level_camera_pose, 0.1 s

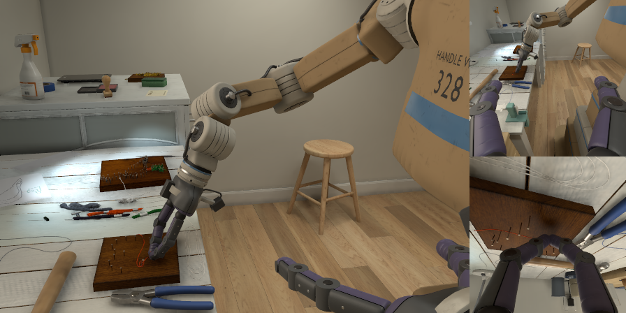R -150 418 682, -46 86 -20, 39 0 -92, 0, tips 0 -4 147, 0 7 148. L 117 199 308, -17 18 97, 98 -1 17, 126, tips 0 75 146, 0 -74 147. Camera 1210, 0 32 95, 100 0 0
R463604421454586480539500408000t500500500i500500500 L529550327483518597598499517126t500500500i500500500

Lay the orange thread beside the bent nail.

Rt500498497i500496496
